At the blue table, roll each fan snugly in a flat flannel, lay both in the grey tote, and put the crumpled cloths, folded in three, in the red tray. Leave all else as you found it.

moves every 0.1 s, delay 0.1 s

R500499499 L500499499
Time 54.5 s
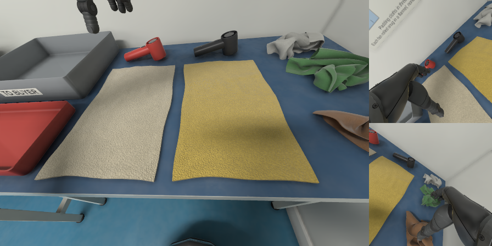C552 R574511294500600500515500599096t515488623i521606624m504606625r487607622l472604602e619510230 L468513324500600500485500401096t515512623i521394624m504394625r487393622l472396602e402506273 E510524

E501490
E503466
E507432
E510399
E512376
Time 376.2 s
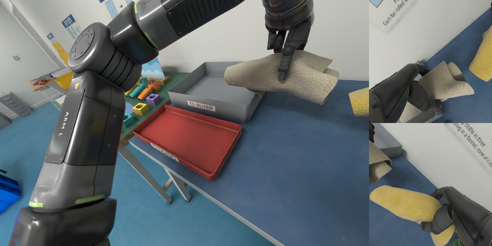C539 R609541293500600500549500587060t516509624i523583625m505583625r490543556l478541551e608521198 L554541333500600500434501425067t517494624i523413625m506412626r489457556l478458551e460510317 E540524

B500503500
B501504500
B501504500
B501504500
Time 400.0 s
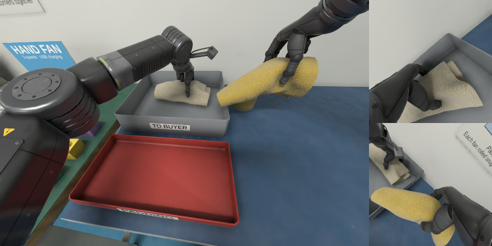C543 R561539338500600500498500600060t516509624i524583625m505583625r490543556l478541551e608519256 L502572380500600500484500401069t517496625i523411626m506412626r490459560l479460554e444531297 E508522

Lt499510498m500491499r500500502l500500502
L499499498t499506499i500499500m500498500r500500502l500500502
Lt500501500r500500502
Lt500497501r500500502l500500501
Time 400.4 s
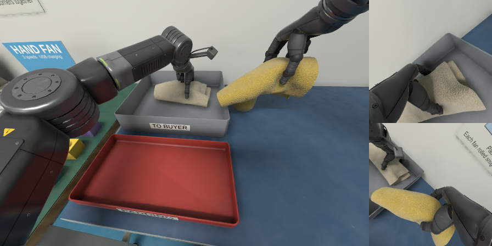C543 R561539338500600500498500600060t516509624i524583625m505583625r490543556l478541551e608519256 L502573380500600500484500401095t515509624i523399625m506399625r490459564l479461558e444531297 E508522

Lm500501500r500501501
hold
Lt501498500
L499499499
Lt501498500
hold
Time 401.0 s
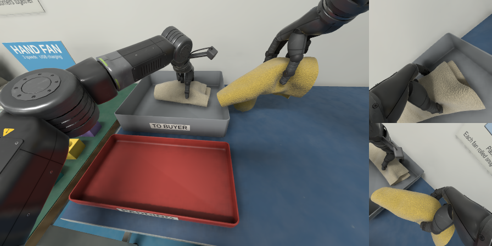C543 R561539338500600500498500600060t516509624i524583625m505583625r490543556l478541551e608519256 L502573380500600500484500401090t515506624i523400626m506401625r490460566l478461559e444531297 E508522

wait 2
L499491499
L499481499t500501500
L499469498
L498462497
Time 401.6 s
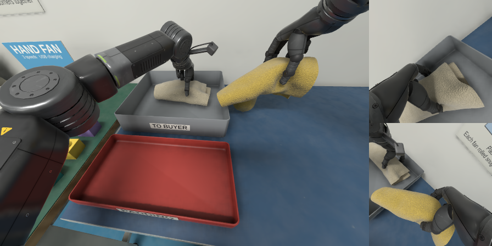C544 R561539338500600500498500600060t516509624i524583625m505583625r490543556l478541551e608519256 L502569380500600500484500401090t515505624i523400626m506401625r490460566l478461559e445530296 E508522

L494457495500501500500
L488456493500503500500
L482461490500505500500
L477468488500506500500e481485495
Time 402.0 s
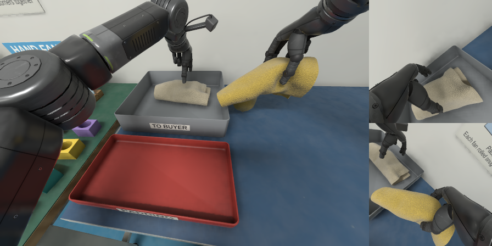C543 R561539338500600500498500600060t516509624i524583625m505583625r490543556l478541551e608519256 L499553379500600500482500402090t515506624i523400626m506401625r490460566l478461559e446524295 E508522

L475477487500506500500
L473483488500505500500
L473488489500504500500
L471489490500504500500
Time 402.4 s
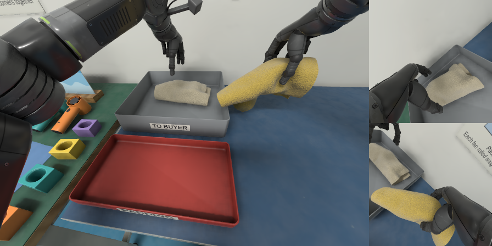C543 R561540338500600500498500600060t516509624i524583625m505583625r490543556l478541551e608519256 L490545375500600500475500403090t515506624i523400626m506401625r490460566l478461559e437519292 E508522

L468489489500505500500
L466489489500505500500
L464491489500505500500
L463492489500504500500e470501490
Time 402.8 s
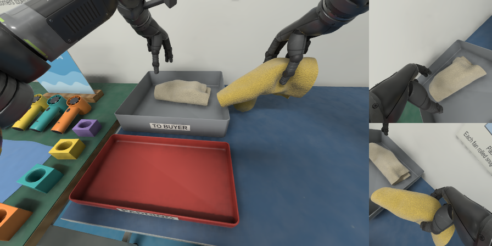C543 R561540338500600500498500600060t516509624i524583626m505583625r490543556l478541551e609519256 L478541371500600500469500405090t515506624i523400626m506401625r490460566l478461559e424519290 E508522

L461493489500504500500
L459493490500504500500
L456494490499504500500
L454494490499504500500
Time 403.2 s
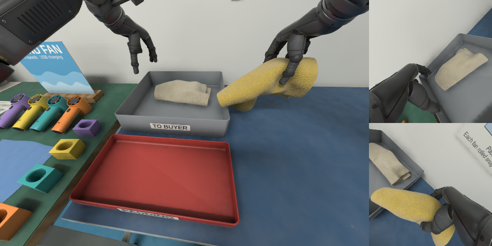C543 R561540338500600500498500600060t516509624i524583625m505583625r490543556l478541551e609519256 L463539367500600501463501407090t515506624i523400626m506401625r490460566l478461559e412519286 E508522

L452495489499504500500
L451495489500504500500e474505486
L448497489500504500500e474506485
L448497490500504500500e477505485
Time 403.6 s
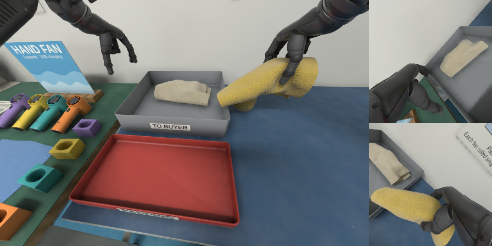C544 R561539338500600500498500600060t516509624i524583626m505583625r490543556l478541551e609519256 L444537363500600500459500409090t515506624i523400626m506401625r490460566l478461559e401522280 E508522

L455498491500503500500e482506489
L466498493500502500500
L481499496
hold
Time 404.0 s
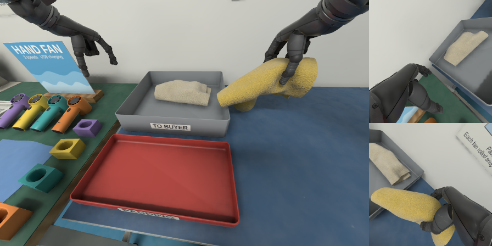C543 R561540338500600500498500600060t516509624i524583626m505583625r490543556l478541551e609519256 L428537361500600500455500411090t515506624i523400626m506401625r490460566l478461559e393524275 E508522

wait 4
L501498498
hold
hold
L501498499
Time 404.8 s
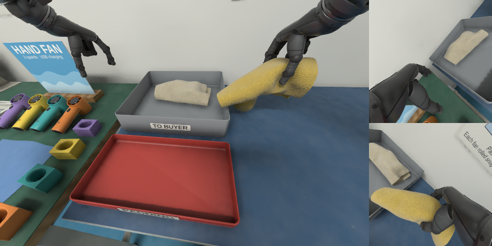C543 R561540338500600500498500600060t516509624i524583626m505583625r490543556l478541551e609519256 L428537361500600500455500411090t515506624i523400626m506401625r490460566l478461559e392524275 E508522

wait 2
R495497499500501503500
R489496500500502505500
R480495501500503509500
R475494502501504511500
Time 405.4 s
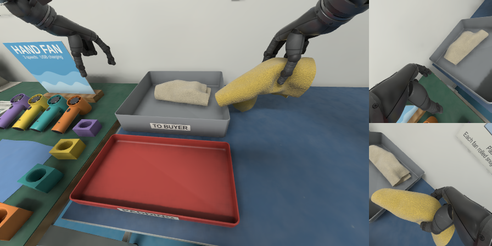C543 R559539338497600500500500600060t516509624i524583626m505583625r490543556l478541551e608519257 L428537361500600500455500411090t515506624i523400626m506401625r490460566l478461559e392524275 E508522

R471494502501505512500
R471495502501505511500
R470496502500504509500
R470497502500503508500
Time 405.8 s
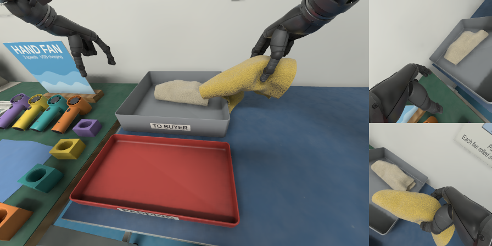C543 R548538339483599501506500600060t516509624i524583626m505583625r490543556l478541551e605519260 L428537361500600500455500411090t515506624i523400626m506401625r490460566l478461559e392524275 E508522

R469497501500503506500
R469498501501503505500
R467499501501502504500
R465500501501502504500
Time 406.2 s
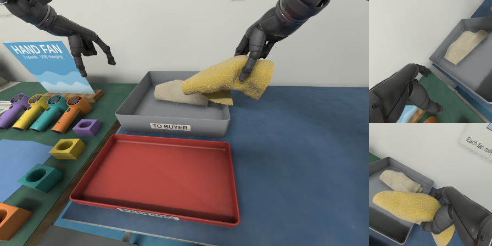C543 R536537341475597502510500600060t516509624i524583626m505583625r490543556l478541551e600518264 L428537361500600500455500411090t515506624i523400626m506401625r490460566l478461559e392524275 E508522

R465500501501502504500
R465500501501503503500
R466501500500502503500e477496511
R467502500500502502500e476495510 L501498498
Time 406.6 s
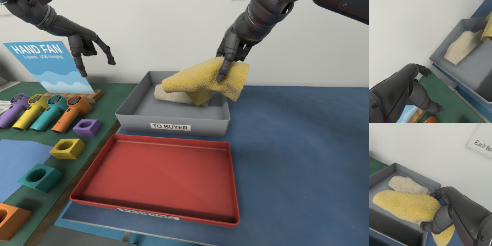C543 R522538341471596504513500599060t516509624i524583626m505583625r490543556l478541551e592517268 L428537361500600500455500411090t515506624i523400626m506401625r490460566l478461559e392524275 E508522

R470503499501502502500e480497508
R472503499e480498508
R476503498501501502500
R480505498
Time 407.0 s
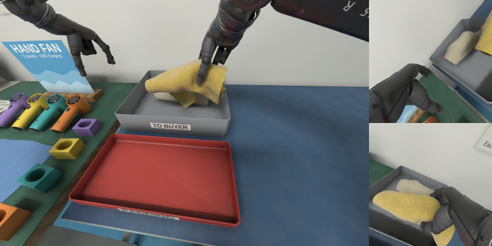C544 R509539341469595505515500599060t516509624i524583626m505583625r490543556l478541551e584515271 L428537360500600500455500411090t515506624i523400626m506401625r490460566l478461559e392524274 E508522

R484511497
R487518496
R490526495
R492531495
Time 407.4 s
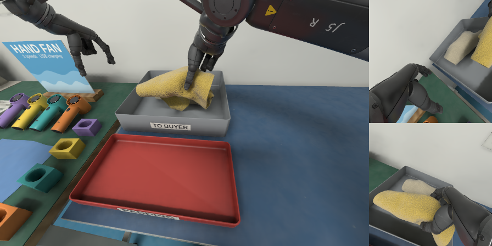C544 R502544341468595505516500599060t516509624i524583626m505583625r490543556l478541551e580516273 L428537360500600500455500411090t515506624i523400626m506401625r490460566l478461559e392524275 E508522

R495532498
R499530502500500500500
R501529507
R503527512500500499500
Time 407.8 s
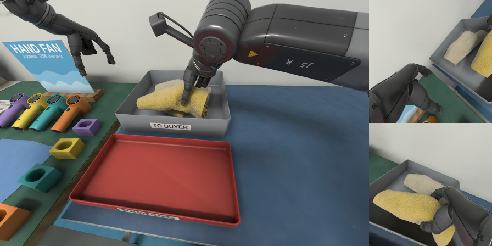C544 R499556341468595505516500599060t516509624i524583626m505583625r490543556l478541551e581521275 L428537360500600500455500411090t515506624i523400626m506401625r490460566l478461559e392524275 E508522

R503524517500500498500
R503520519
R502515517500500499500
R503510514500500499500
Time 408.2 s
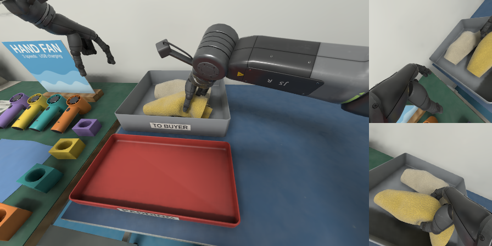C544 R500566347470595505516500599060t516509624i524583626m505583625r490543556l478541551e579527278 L428537360500600500455500411090t515506624i523400626m506401625r490460566l478461559e392524274 E508522

R502504508
hold
hold
hold
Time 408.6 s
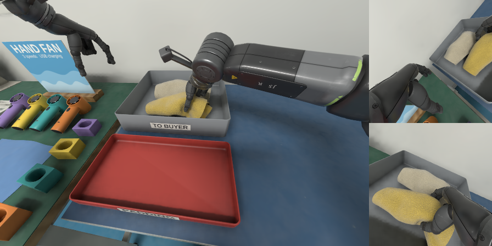C544 R501569351471596504515500599060t516509624i524583625m505583625r490543556l478541551e577529279 L428537360500600500455500411090t515506624i523400626m506401625r490460566l478461559e392524275 E508522

hold
R501500499
R501501500
R501502500
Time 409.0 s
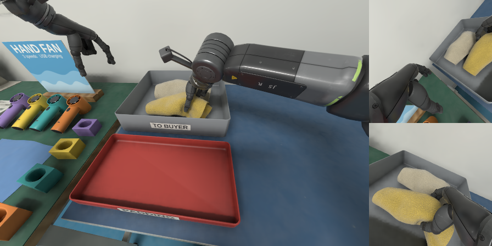C544 R501569351471596504516500599060t516509624i524583625m505583625r490543556l478541551e577529279 L428537360500600500455500411090t515506624i523400626m506401625r490460566l478461559e392524275 E508522

R501503500
R501503500
R501504501
R501498499
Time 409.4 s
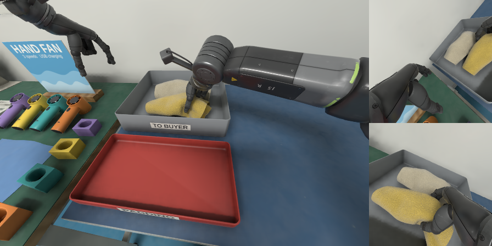C544 R501571351471596504516500599060t516509624i524583625m505583625r490543556l478541551e577529279 L428537360500600500455500411090t515506624i523400626m506401625r490460566l478461559e392524275 E508522

R500497498
hold
hold
hold
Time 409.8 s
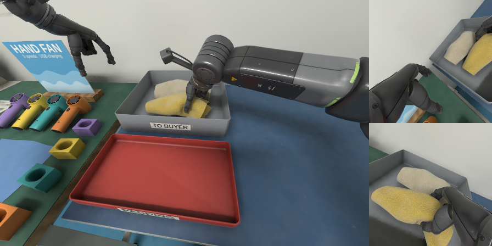C544 R501570351471596504516500599060t516509624i524583625m505583625r490543556l478541551e577529279 L428537360500600500455500411090t515506624i523400626m506401625r490460566l478461559e392524275 E508522

hold
Rt502541491m501478495
Rt500528496i499488499m501487497r500499502l500499501
Rt499505501i500503501m501502500r500498506l501498506
Rt499490500i500512500m501512500r500497507l501498505
Rt499488500i500513500m501513500r500499507
